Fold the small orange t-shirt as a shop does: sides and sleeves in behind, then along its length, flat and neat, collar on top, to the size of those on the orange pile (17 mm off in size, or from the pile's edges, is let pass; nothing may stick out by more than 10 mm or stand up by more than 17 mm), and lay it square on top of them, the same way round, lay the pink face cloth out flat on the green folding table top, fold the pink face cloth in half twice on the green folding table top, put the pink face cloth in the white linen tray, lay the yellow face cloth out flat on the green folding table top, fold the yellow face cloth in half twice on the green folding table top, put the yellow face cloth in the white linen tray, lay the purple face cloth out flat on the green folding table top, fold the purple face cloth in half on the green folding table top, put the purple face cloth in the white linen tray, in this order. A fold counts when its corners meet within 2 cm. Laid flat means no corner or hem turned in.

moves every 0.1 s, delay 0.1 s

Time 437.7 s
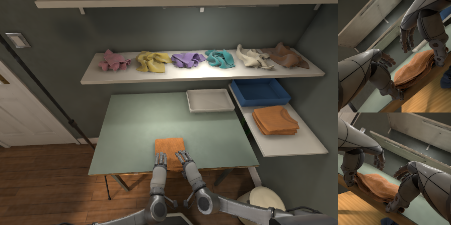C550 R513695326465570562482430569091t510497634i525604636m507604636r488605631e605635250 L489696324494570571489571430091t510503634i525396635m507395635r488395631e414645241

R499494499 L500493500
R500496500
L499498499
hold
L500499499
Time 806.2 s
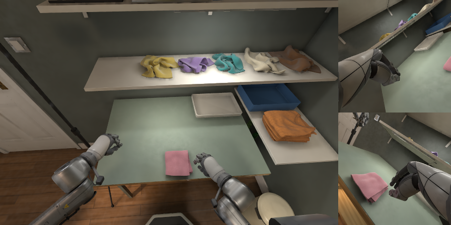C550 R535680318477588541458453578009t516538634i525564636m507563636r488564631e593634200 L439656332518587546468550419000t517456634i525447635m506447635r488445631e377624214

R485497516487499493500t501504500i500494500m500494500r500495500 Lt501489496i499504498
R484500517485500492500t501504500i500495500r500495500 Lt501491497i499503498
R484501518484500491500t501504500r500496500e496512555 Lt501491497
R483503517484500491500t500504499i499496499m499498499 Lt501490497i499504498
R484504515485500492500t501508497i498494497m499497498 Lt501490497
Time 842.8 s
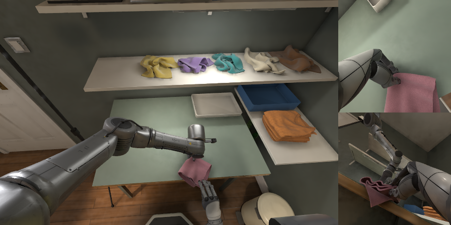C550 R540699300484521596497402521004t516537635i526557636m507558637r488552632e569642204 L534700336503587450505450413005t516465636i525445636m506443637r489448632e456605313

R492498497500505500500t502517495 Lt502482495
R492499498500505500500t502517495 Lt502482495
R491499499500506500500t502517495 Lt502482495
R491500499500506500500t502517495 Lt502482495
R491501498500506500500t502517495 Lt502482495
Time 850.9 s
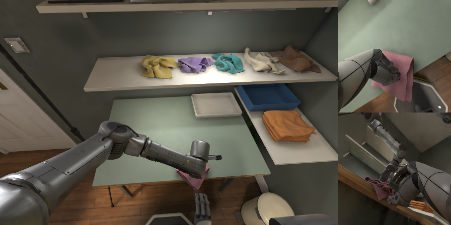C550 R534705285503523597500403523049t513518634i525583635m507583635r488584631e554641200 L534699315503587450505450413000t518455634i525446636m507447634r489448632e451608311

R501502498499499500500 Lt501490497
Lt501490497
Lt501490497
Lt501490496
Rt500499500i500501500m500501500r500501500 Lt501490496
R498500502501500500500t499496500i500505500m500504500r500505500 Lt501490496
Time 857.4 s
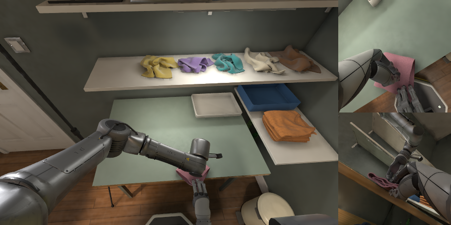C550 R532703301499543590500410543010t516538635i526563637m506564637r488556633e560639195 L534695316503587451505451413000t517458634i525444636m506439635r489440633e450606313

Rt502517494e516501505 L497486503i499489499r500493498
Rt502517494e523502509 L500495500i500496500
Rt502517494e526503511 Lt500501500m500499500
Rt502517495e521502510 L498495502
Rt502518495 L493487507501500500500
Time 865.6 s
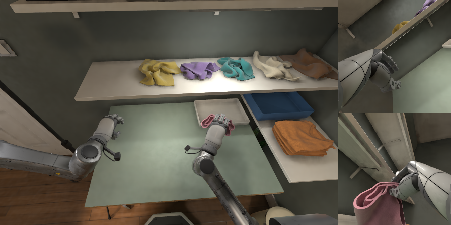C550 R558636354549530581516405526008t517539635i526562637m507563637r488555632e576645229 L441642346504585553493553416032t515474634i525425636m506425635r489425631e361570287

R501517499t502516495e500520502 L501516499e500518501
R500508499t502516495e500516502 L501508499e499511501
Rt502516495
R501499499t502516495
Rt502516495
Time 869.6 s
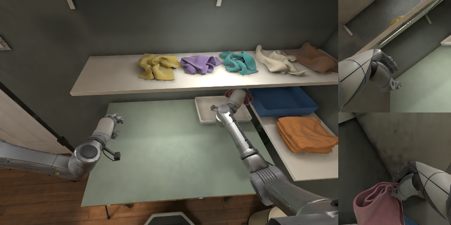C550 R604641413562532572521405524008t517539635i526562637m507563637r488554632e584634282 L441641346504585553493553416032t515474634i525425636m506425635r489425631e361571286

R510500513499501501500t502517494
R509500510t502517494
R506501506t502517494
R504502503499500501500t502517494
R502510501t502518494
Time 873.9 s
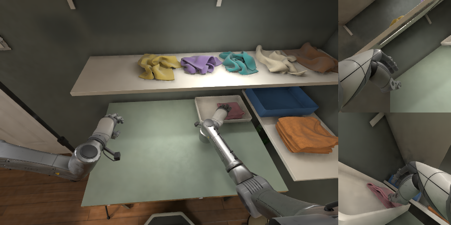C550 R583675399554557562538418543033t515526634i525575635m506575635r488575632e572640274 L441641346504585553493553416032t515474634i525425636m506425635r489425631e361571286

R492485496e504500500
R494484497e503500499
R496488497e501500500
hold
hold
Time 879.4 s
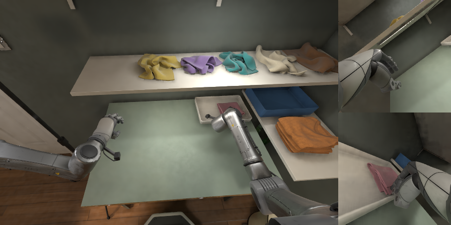C550 R594684394531590532563456564000t523548587i519551634m506547580r489544572e583638275 L441641346504585553493553416032t515474634i525425636m506425635r489425631e361571286

hold
R501505499
Rt500498501
R500505500
R498504500t499497501
R497504500
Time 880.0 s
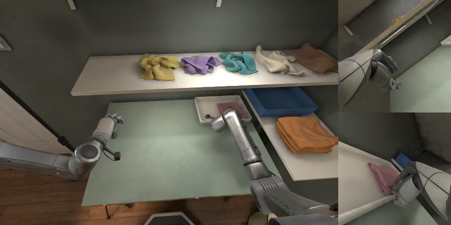C550 R593684395530590532563456564000t523549586i519551634m506547580r489544572e583638276 L441641347504585553493553416032t515474634i525425636m506425635r489425631e361571287

R496504500
R496504500
R496504499t499497502
R496503499t499496502
R496503498
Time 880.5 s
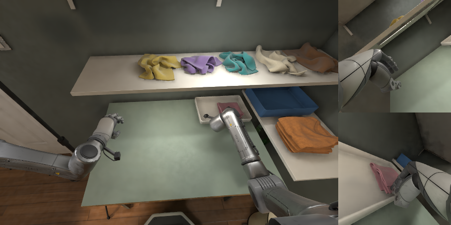C550 R591685395530590532563456564000t523549586i519551634m506547580r489544572e582638276 L441641346504585553493553416032t515474634i525425636m506425635r489425631e361571286

R497503498
R497503498i500501500
hold
Ri500499500
R499502498i500497499
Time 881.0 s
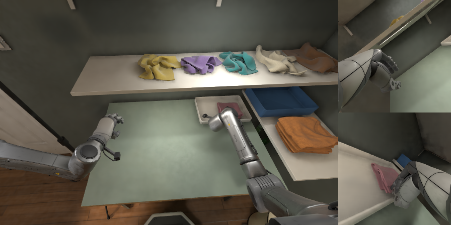C550 R590685396530590531563456564000t523548586i519552634m506547580r489544572e581638277 L441641346504585553493553416032t515474634i525425636m506425635r489425631e361571286

Rt499496502i500498499
Ri500501500
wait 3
R500502499
R501502500t499497502
R502502502
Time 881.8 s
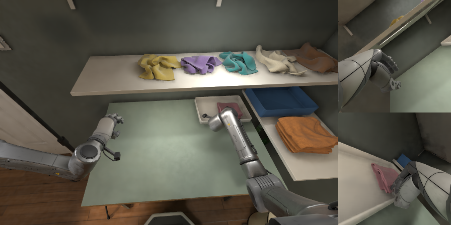C550 R590685396530590531563456564000t522547587i519552634m506547580r489544572e581638277 L441641346504585553493553416032t515474634i525425636m506425635r489425631e361571286

R503502503t500498501
R503501504t500499501
R504501505i500500501
R504500506t500501500
R504499506t500502499i500499500
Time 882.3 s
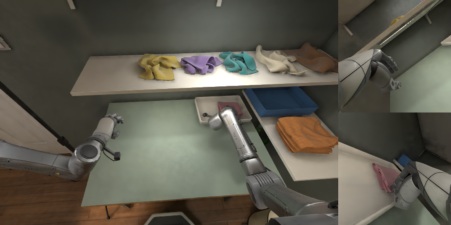C550 R590685398531590531563456564000t522545588i519552634m506547580r489544572e580637279 L441641346504585553493553416032t515474634i525425636m506425635r489425631e361571286

R504499506
R503499506
R504499506t500501499
R504499506i500501500
R504499506
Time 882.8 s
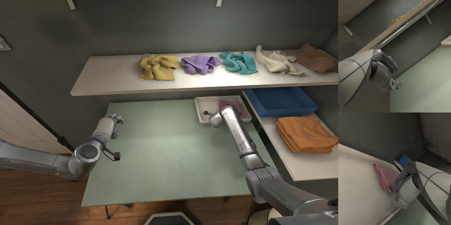C550 R592685402531590532563456564000t522547587i519550634m506547580r489544572e580635283 L441641346504585553493553416032t515474634i525425636m506425635r489425631e361571286

R503499506i499502501
R503499506i500501500
R503499505
R502499503
R502500501i500499500
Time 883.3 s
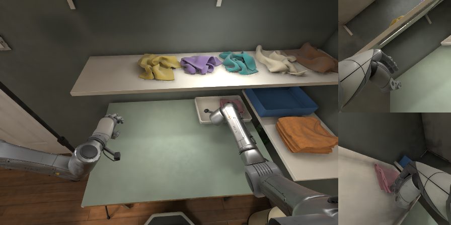C550 R594685406531590532563456564000t523548587i519551634m506547580r489544572e580633286 L441641346504585553493553416032t515474634i525425636m506425635r489425631e361571286

hold
R500499500i500498499
Ri500500499
Ri500501500
Ri499500500
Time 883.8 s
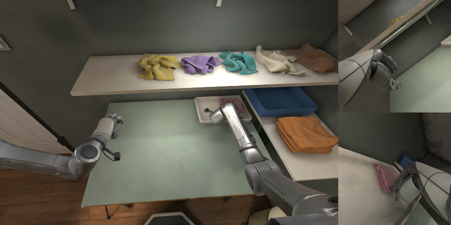C550 R594685406531590532563456564000t523548587i519549633m506547580r489544572e580632287 L441641346504585553493553416032t515474634i525425636m506425635r489425631e361571286

Ri500498500
Ri500496499
R501499500i501496498
R500499502i501495498
R500499503i500498499
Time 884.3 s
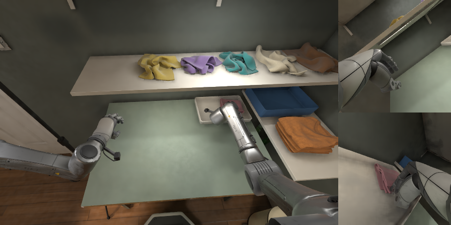C550 R594685407531590532563456564000t523548587i519547632m506547580r489544572e580632287 L441641346504585553493553416032t515474634i525425636m506425635r489425631e361571286

R499499503i500499499
R500499503
R500499503
R500499503
R499500503i500499500
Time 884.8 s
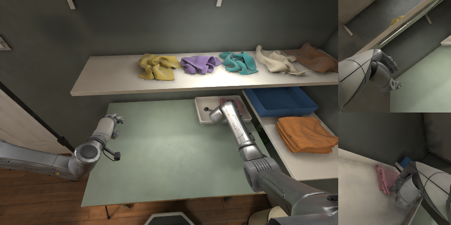C550 R594685409531590532563456564000t523548587i520544631m506547580r489544572e579631290 L441641346504585553493553416032t515474634i525425636m506425635r489425631e361571286

R500500503
R500499503i500498500
R500499502
R500499501
Ri501497498
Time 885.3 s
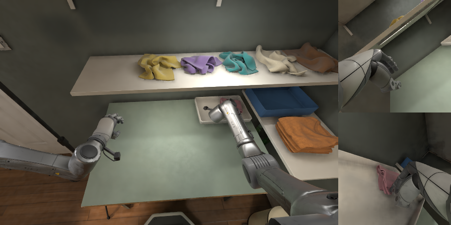C550 R594685411531590532563456564000t522547587i520544631m506547580r489544572e579630292 L441641346504585553493553416032t515474634i525425636m506425635r489425631e361571286

Ri501497498
Ri500497498
Ri500499500
Ri499503501
Ri499503501
hold
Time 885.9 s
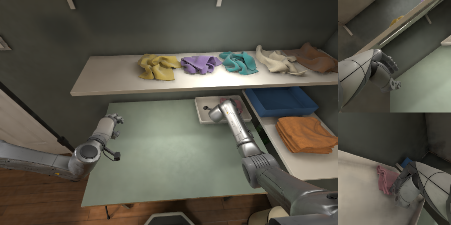C550 R594685411531590532563456564000t522548587i520542630m506547580r489544572e578630292 L441641346504585553493553416032t515474634i525425636m506425635r489425631e361571286

R501500498i499502501
R501499497
R500499495
R500500493
R500499492
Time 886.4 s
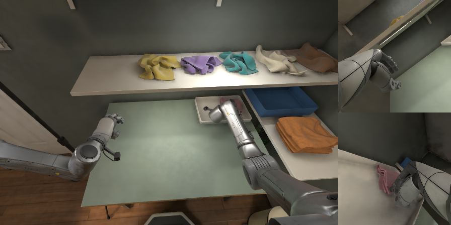C550 R594685410531590532563456564000t523548587i520545631m506547580r489544572e579631291 L441641346504585553493553416032t515474634i525425636m506425635r489425631e361571286

R501499490i500499500
R501500489
R500499489
R500499489i500500499
R501500489i499502501
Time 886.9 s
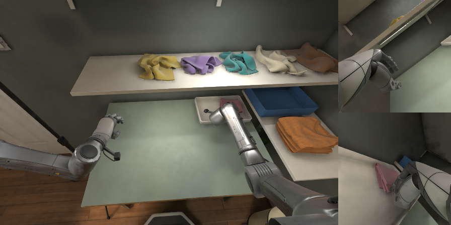C550 R593685404531590532563456564000t523548587i520545632m506547580r489544572e580633286 L441641346504585553493553416032t515474634i525425636m506425635r489425631e361571286

R501499489i499506503
R501499488i499506503
R500499488
R500500489
R500500490
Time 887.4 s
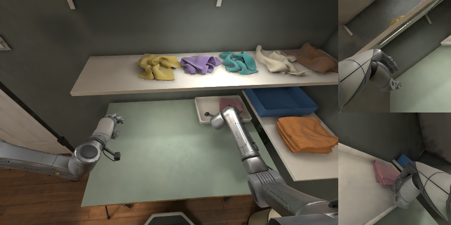C550 R593685399531590532562456564000t523548587i519551634m506547580r489544572e582636280 L441641346504585553493553416032t515474634i525425636m506425635r489425631e361571286

R501499491
R501499493
R501500494
R500498496
R500494498
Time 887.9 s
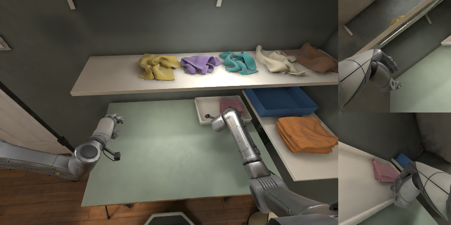C550 R594685395531590532563456564000t523548586i519552634m506547580r489544572e583637276 L441641346504585553493553416032t515474634i525425636m506425635r489425631e361571286

R500489500
R499485502
R494484506
R490485510
R487489513
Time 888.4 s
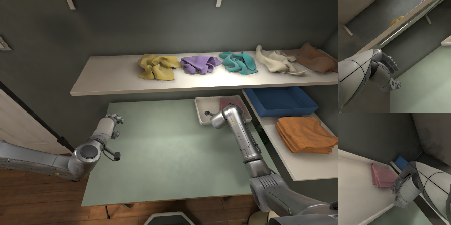C550 R592679397531590532563456564000t523548587i519552634m506547580r489544572e583637277 L441641346504585553493553416032t515474634i525425636m506425635r489425631e361571286

R486494514
R490497510
hold
hold
hold
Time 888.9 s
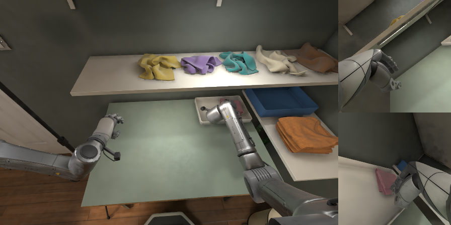C550 R587676402531590532563456564000t523548587i519552634m506547580r489544572e579635282 L441641346504585553493553416032t515474634i525425636m506425635r489425631e361571286

R503500497
R505500495
R507501494
R509503493
R509504493
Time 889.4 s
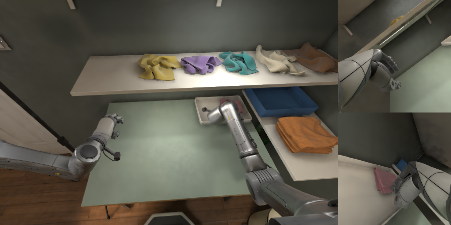C550 R589677400531590532562456564000t523548587i519552634m506547580r489544572e581636281 L441641346504585553493553416032t515474634i525425636m506425635r489425631e361571286

R508505494
R507506495
R506508496
R504510497
R503511497
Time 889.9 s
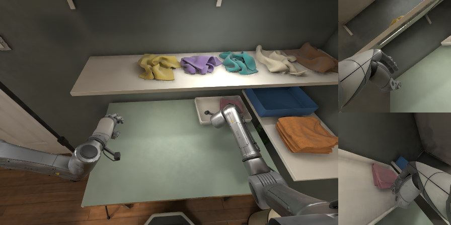C550 R593681398531590532562456564000t523548587i519552634m506547580r489544572e582636278 L441641346504585553493553416032t515474634i525425636m506425635r489425631e361571286

R502511498
R502510499
R501507500
R500504500
R500502502
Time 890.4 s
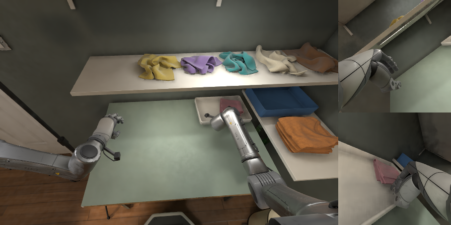C550 R593686398531590532563456564000t523548586i519552634m506547580r489544572e582637279 L441641346504585553493553416032t515474634i525425636m506425635r489425631e361571286

R501502504
R501501505500500500500
R500500504
R500499504
R500499505
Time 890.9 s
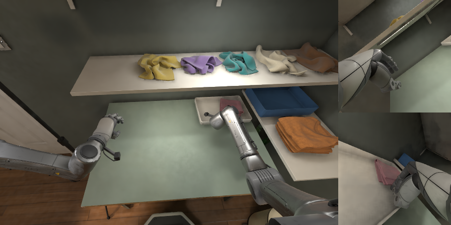C550 R593687401530590531563456565000t523548587i519552634m506547580r489544572e581635281 L441641346504585553493553416032t515474634i525425636m506425635r489425631e361571286

R500499505
R500498505
R500499504
R500499503
R500498503
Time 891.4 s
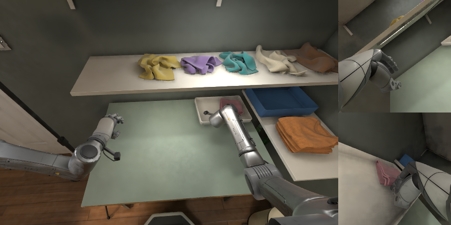C550 R593687404531590531563456564000t523548587i519552634m506547580r489544572e580634284 L441641346504585553493553416032t515474634i525425636m506425635r489425631e361571286

R500498504
R500499504
R500499503
hold
hold
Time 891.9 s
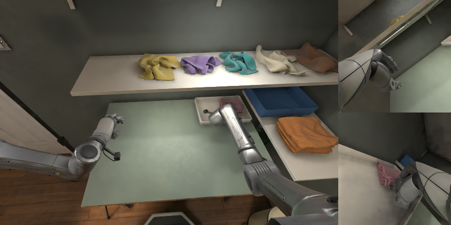C550 R593687406531590531563456564000t523548587i519551634m506547580r489544572e579633287 L441641346504585553493553416032t515474634i525425636m506425635r489425631e361571286

hold
R501499497
R501499496
R500499495
R500499494
R501498493
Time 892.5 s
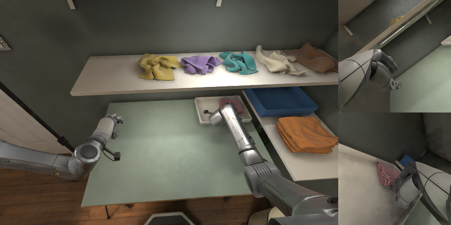C550 R593687405531590531563456564000t523548587i519551634m506547580r489544572e580633286 L441641346504585553493553416032t515474634i525425636m506425635r489425631e361571286

R501498492
R501497492
R501497491
R501493492
R501489493
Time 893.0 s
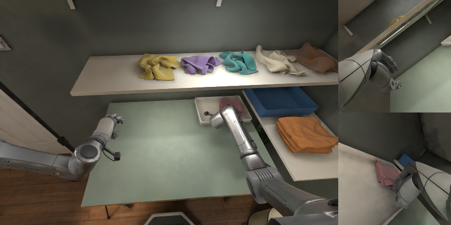C550 R593686401530590531563456564000t523548587i519551634m506547580r489544572e581635282 L441641346504585553493553416032t515474634i525425636m506425635r489425631e361571286

R501485495
R501482497
R500481498
R500483499
R500489499
